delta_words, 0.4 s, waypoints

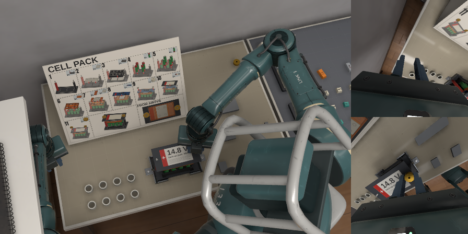R 82 1240 496, -1 100 -1, 99 1 -10, 23. L -347 1226 437, 0 100 -1, 86 0 50, 26. Base. Camera 2144, 1 90 44, 100 -2 0

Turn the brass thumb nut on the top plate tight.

R right 1 away 1 cw 10 close 23 L right 0 B500500500
